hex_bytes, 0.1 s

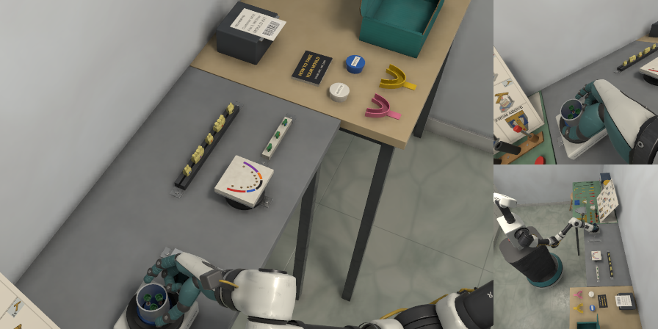R -151 988 484, -74 62 -25, -32 0 95, 45, tips 15 6 124, 15 87 125, 7 44 74, -10 41 63, -22 39 58. Base. Camera 1087, 0 79 61, 100 0 0

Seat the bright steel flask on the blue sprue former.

853800750800800800894800800800800800800800800800800800800800800800800800800
